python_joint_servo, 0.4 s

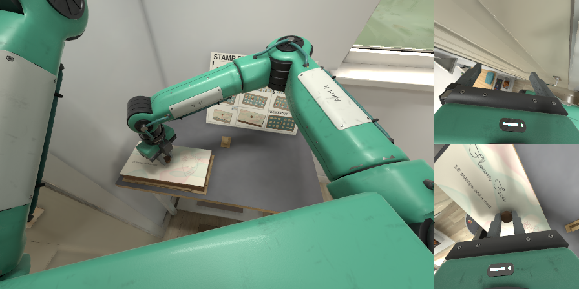R joints 97 4 -102 102 -87 79 -129, 459 97 70, 3 -2 -100, 71 -70 3, 25. L joints 119 -16 4 78 -140 -113 -73, 238 296 767, -38 76 -53, 68 -15 -72, 110. Torso joints 533. Base. Head -12 52. Camera 128 -16 537, 60 -13 -79, -21 -98 0
right.servo_j([1.695, 0.078, -1.779, 1.776, -1.519, 1.373, -2.253])
right.gripper.move(0.025)
left.servo_j([2.076, -0.277, 0.066, 1.361, -2.451, -1.975, -1.277])
left.gripper.move(0.110)
torso.move(0.533)
base.move(0.000, 0.000, 0.000)
head.move(-0.215, 0.908)

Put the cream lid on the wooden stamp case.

right.servo_j([1.686, 0.074, -1.790, 1.776, -1.537, 1.366, -2.246])
right.gripper.move(0.016)
left.servo_j([2.076, -0.276, 0.066, 1.360, -2.450, -1.976, -1.276])
base.move(0.000, 0.000, 0.001)
